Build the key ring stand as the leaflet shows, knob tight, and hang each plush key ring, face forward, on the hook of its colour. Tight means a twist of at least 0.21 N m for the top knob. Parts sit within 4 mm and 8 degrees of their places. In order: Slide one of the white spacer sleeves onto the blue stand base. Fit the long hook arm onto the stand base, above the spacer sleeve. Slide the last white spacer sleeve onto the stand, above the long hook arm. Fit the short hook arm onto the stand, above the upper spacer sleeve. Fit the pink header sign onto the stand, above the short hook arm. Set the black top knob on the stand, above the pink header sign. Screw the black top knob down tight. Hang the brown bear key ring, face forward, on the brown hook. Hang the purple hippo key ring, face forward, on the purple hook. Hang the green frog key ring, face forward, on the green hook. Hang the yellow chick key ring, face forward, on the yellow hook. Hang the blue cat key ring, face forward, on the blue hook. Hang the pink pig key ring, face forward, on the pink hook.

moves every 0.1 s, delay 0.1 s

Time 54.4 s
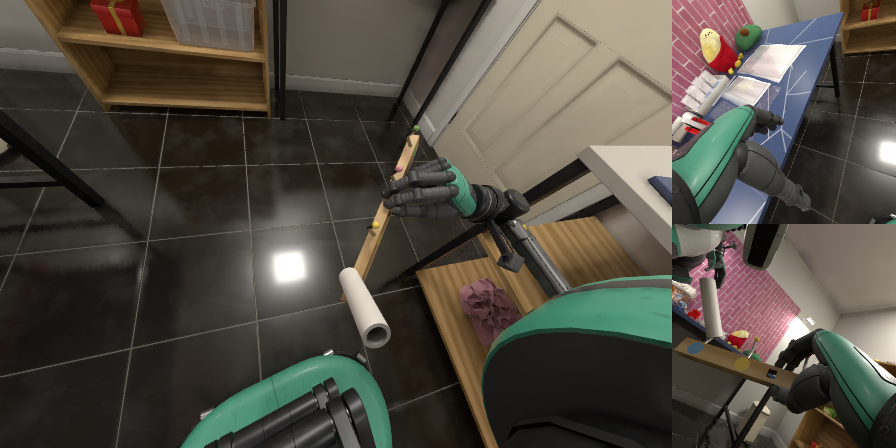C558 R538559300409542498458410494020t515529625i524564625m506564625r490543556l478542551e616565227 L389502195511598517585499447096t515512623i521394624m504394625r487393622l472396602e437514123 E474534

R505470494499499501500
R504477496
R503484497
R501492499500500501500
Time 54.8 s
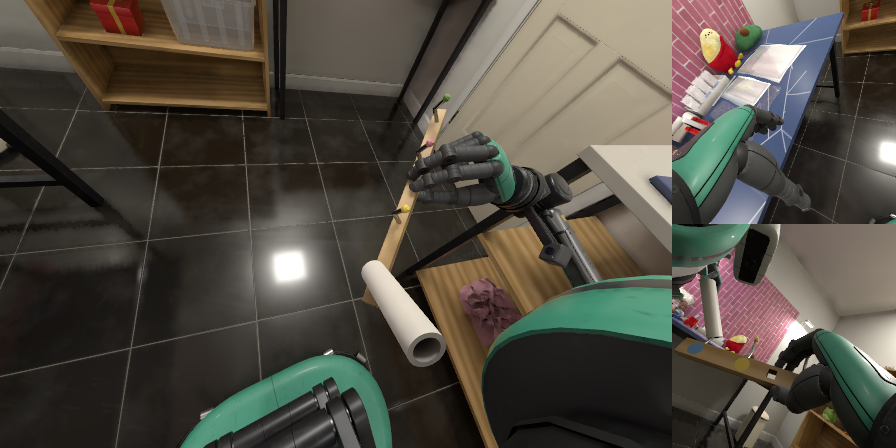C558 R540549297409542497458409495020t515529625i524564625m506564625r490543556l478542551e617563226 L389502195511598517585499447096t515512623i521394624m504394625r487393622l472396602e437514123 E474534

R500497500
hold
hold
R500498499 L501498499
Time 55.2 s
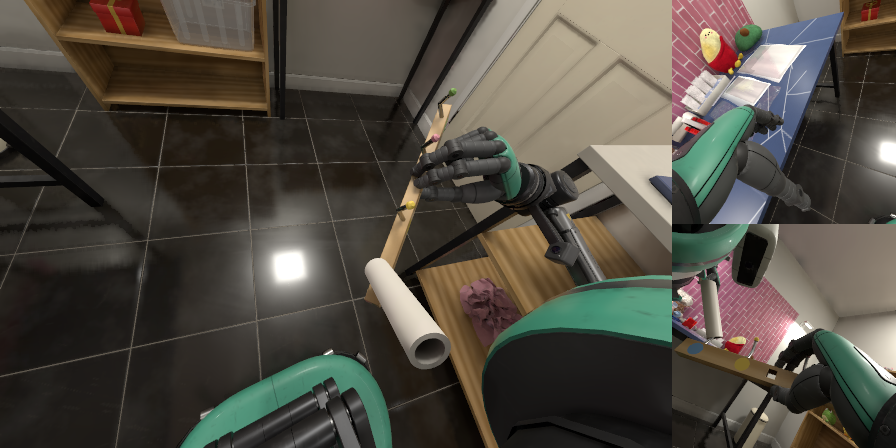C558 R540548297409541497459409494020t515529625i524564625m506564625r490543556l478542551e617563226 L389502195511598517585499447096t515512623i521394624m504394625r487393622l472396602e437514123 E474534

R500493499e501493499 L501494499e499496497
R501486499e503484500 L501488498501500501500e498490495
R501481498501500501500e505476500 L501482497e497483492
R501478499e506473500 L501478497e497477492
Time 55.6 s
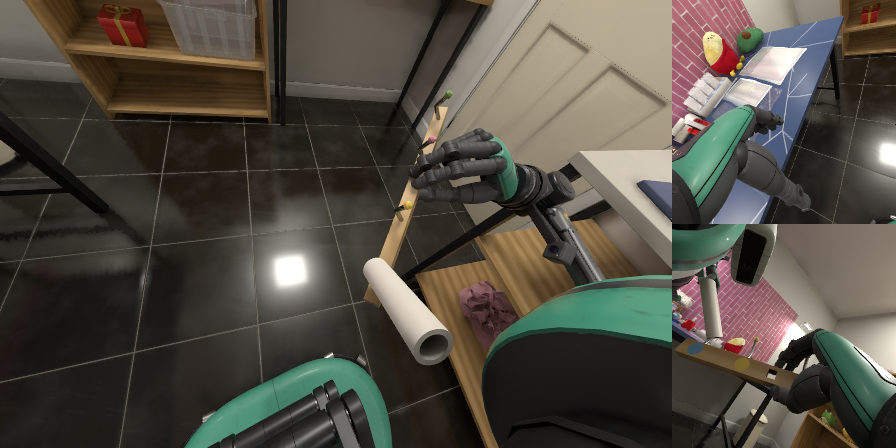C556 R538549300409541497460409493020t515529625i524564625m506564625r490543556l478542551e617564230 L388504196510598518585501448096t515512623i521394624m504394625r487393622l472396602e435517124 E474534

R500474500t506531488e506471501 L501474499e496472493
R500473500e506472501 L500474500500500500500e496472493
R500477500e505474501 L500477500e497474493
R500481500e504476500 L500481500e498477492
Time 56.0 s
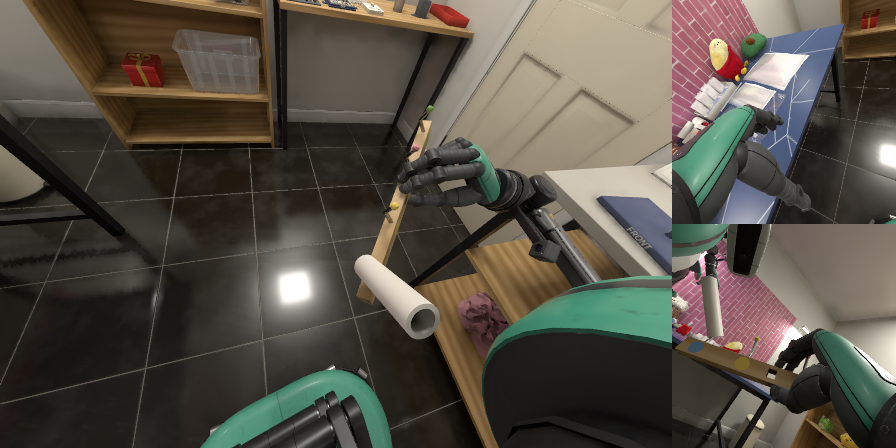C553 R535552307409540495460409493020t515529625i524564625m506564625r490543556l478542551e617566238 L386507200510598518586501449096t515512623i521394624m504394625r487393622l472396602e433519126 E474534

R500481500e504475500 L500481500e499476492
R501479500e504474500 L500479500e499475492
R501479500e504474500 L500479500e498474493
R500480500e504475500 L500481500e499475493
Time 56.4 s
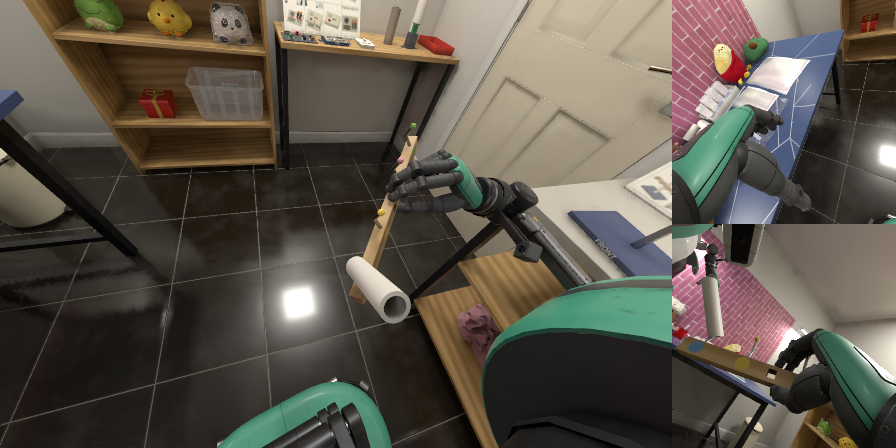C550 R532557313409540495460409492020t515529625i524564625m506564625r490543556l478542551e616569245 L384511205510598518586501450096t515512623i521394624m504394625r487393622l472396602e430521128 E474534

R500480500e504475501 L500481500e499475493
R500481500e503475500 L500481501e499476493
R500480500e503474500 L500479501e498474494
R500479500e504474501 L499479500e499473494
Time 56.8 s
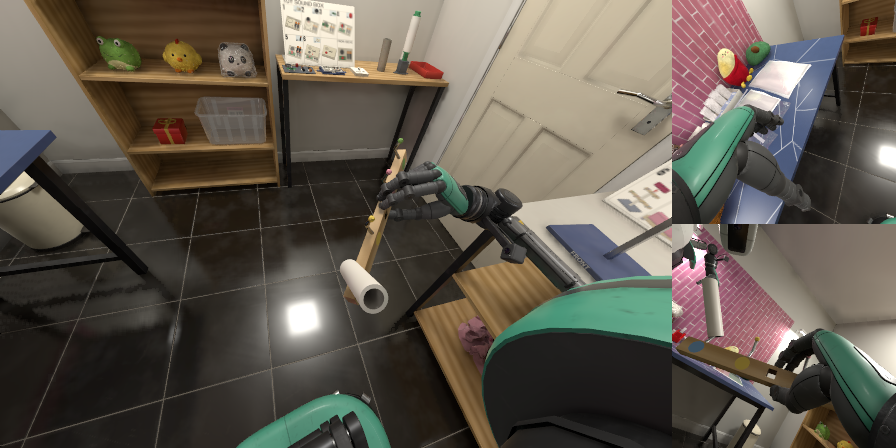C547 R529561318409540494460409492020t515529625i524564625m506564625r490543556l478542551e615572251 L382515209510598519587501450096t515512623i521394624m504394625r487393622l472396602e428524130 E474534

R500480500500500499500e504475501 L499480500e499474494
R500481500e503476501 L500481501e498475495
R500481501e503475501 L500481501e498475495
R500481501e503474501 L500481501e499474495
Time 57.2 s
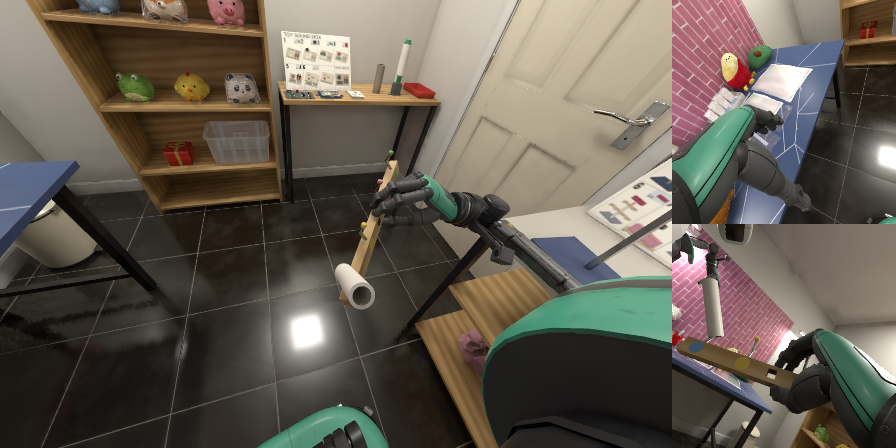C544 R526564324409541493460409492020t515529625i524564625m506564625r490543556l478542551e614572258 L380518214510598519587501451096t515512623i521394624m504394625r487393622l472396602e426523132 E474534

R500481500e503474501 L500481501e500472495
R500483500499501500500e503474501 L499483501500500500500e500473495
R500487500e503476501 L499487501499500500500e501476495
R500493501e502484502 L499493501e501484497
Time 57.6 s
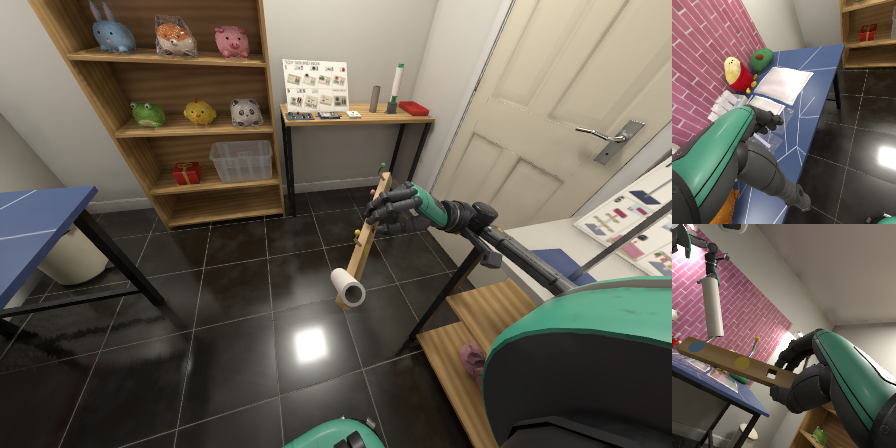C542 R523569328409541493460409493020t515529625i524564625m506564625r490543556l478542551e613572263 L377523219510598518587500451096t515512623i521394624m504394625r487393622l472396602e424523134 E474534

R500498501 Le501493499
hold
hold
Rt504531488i498485495
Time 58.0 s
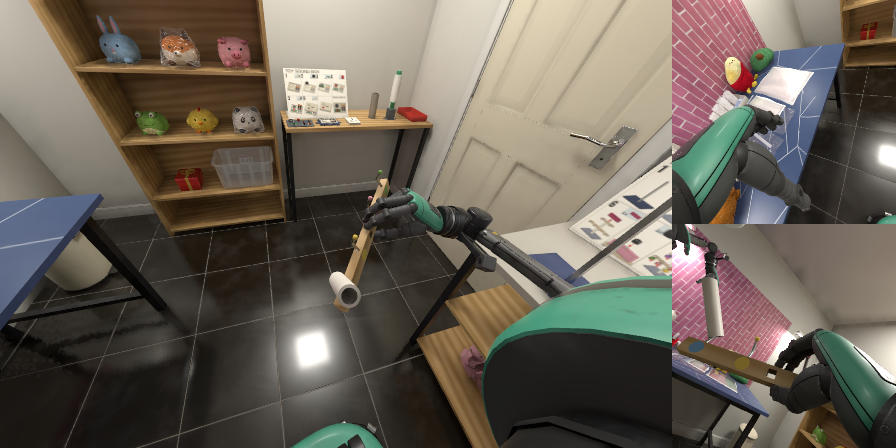C542 R523570329409541493459409493020t515529625i524564625m506564625r490543556l478542551e613572264 L377524220510598517587500451096t515512623i521394624m504394625r487393622l472396602e424523134 E474534

hold
B500499499
B500499492
B500498480
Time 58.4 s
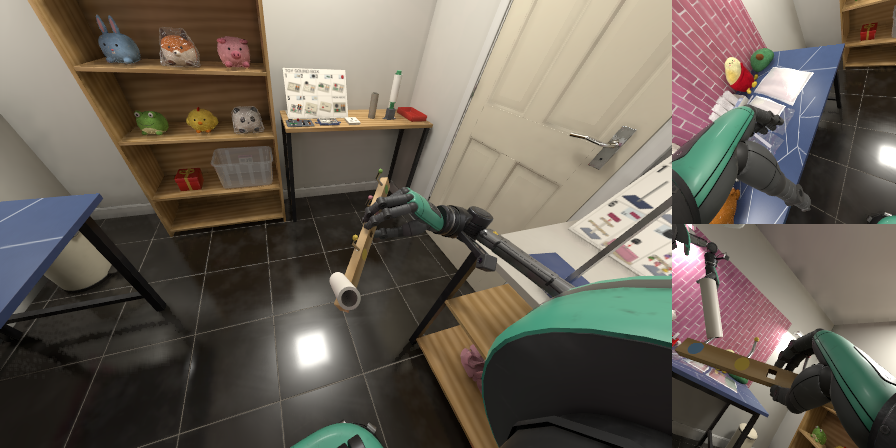C542 R523570329409541493459409493020t515529625i524564625m506564625r490543556l478542551e613572264 L377524219510598518587500451096t515512623i521394624m504394625r487393622l472396602e424523134 E474534

B499496467
B499495456
B499494446
B499493437
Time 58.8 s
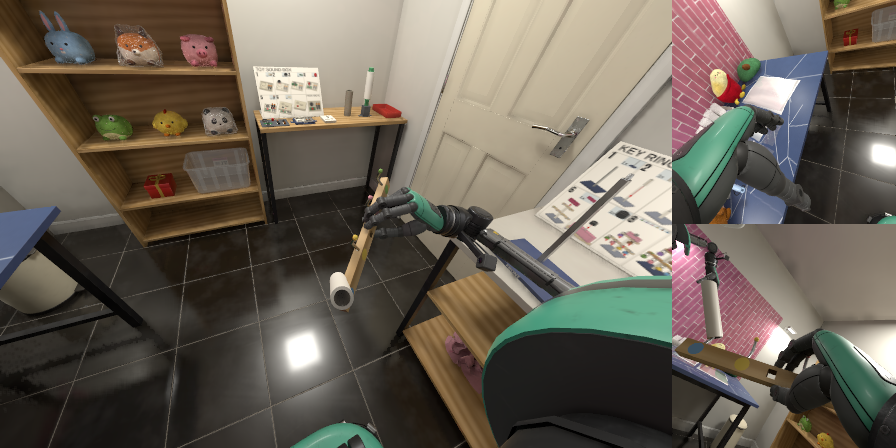C542 R523570329409541493459409493020t515529625i524564625m506564625r490543556l478542551e613572264 L377524219510598518587500451096t515512623i521394624m504394625r487393622l472396602e424523134 E474534

B499492430
B499492426
B499491424
B499491424
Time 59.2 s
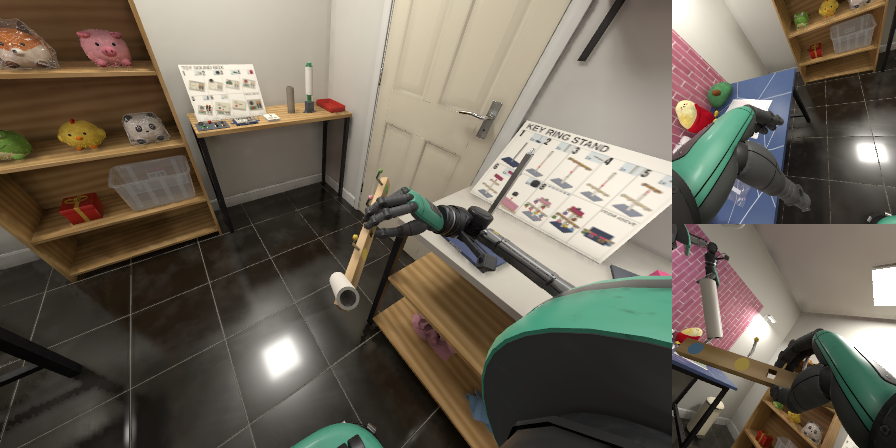C542 R523570329409541493459409493020t515529625i524564625m506564625r490543556l478542551e611572267 L377524219510598518587500451096t515512623i521394624m504394625r487393622l472396602e426523132 E474534

B499491426
B498492430
B499493436
B499494445
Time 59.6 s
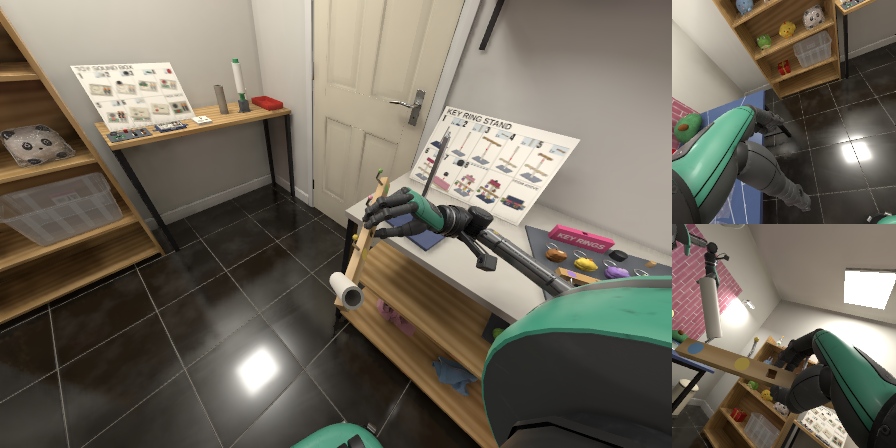C542 R523570329409541493460409493020t515529625i524564625m506564625r490543556l478542551e613572264 L377524219510598517587500451096t515512623i521394624m504394625r487393622l472396602e424523134 E474534

B499495455
B499496466
B500498477
B500499490
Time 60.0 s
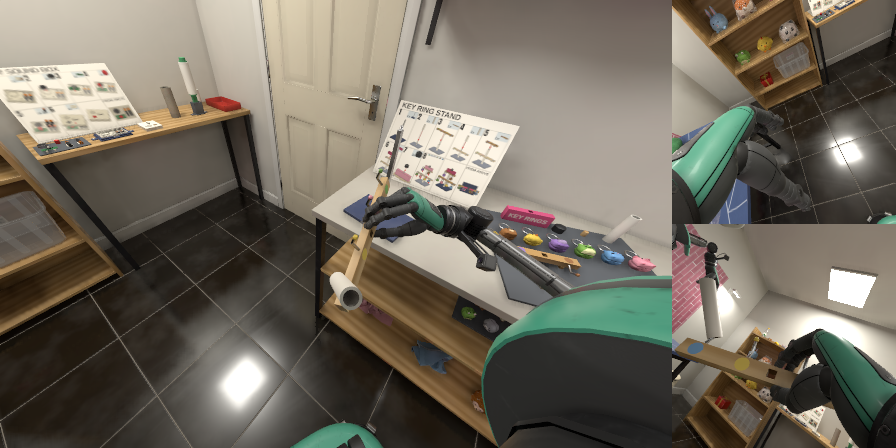C542 R523570329409541493460409493020t515529625i524564625m506564625r490543556l478542551e613572264 L377524219510598517587500451096t515512623i521394624m504394625r487393622l472396602e424523134 E474534

L499500500 B502494497
B506484496
R502501501499499500500 B510471492
B513460488
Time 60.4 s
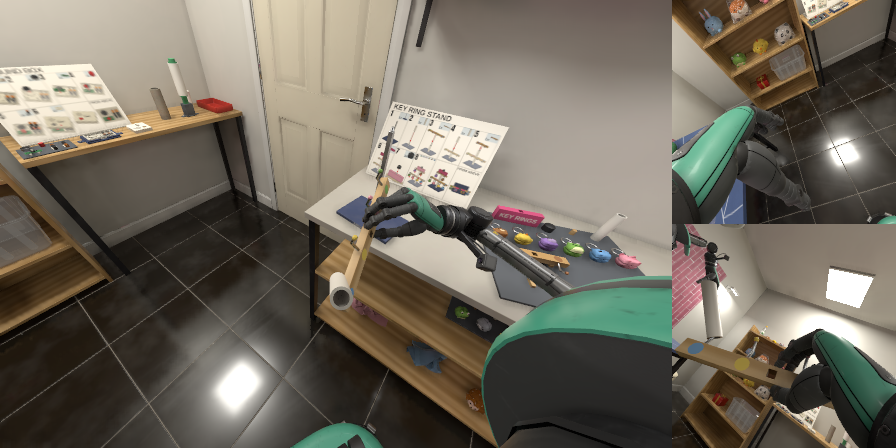C541 R523570329409542493459409492020t515529625i524564625m506564625r490543556l478542551e615572266 L377525220510598518587500451096t515512623i521394624m504394625r487393622l472396602e425523136 E474534

B515451486
R503500502 B517444484
B519440483
B519440482
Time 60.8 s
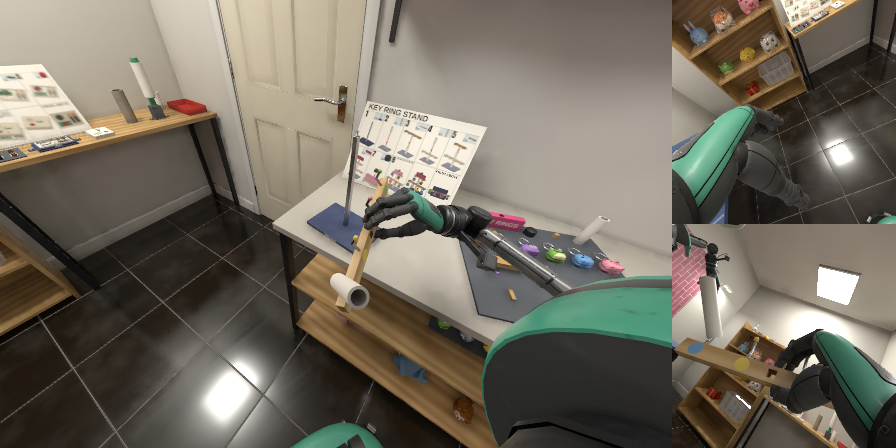C542 R523570329409541492459409493020t515529625i524564625m506564625r490543556l478542551e613572265 L377524220510598518587500451096t515512623i521394624m504394625r487393622l472396602e424523135 E474534

B518442483
B517446484
B515452486
B512461488
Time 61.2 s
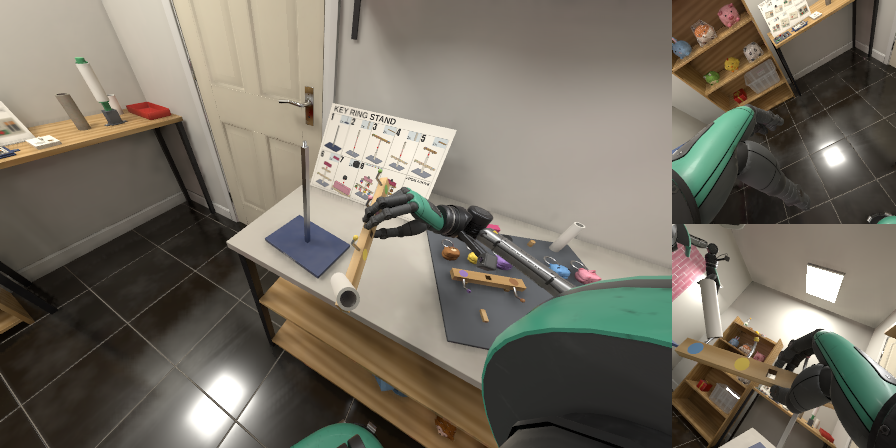C542 R523570329409541492459409493020t515529625i524564625m506564625r490543556l478542551e611571263 L377523220510598517587500451096t515512623i521394624m504394625r487393622l472396602e422523131 E474534

B509473492
B505485496
hold
hold
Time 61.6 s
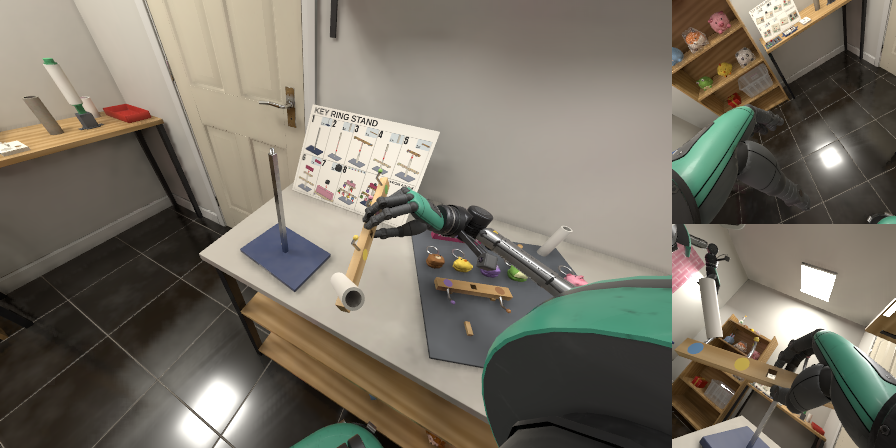C542 R523570329409541492459409493020t515529625i524564625m506564625r490543556l478542551e613571264 L377523220509598517587500451096t515512623i521394624m504394625r487393622l472396602e423523134 E474534

hold
hold
hold
hold
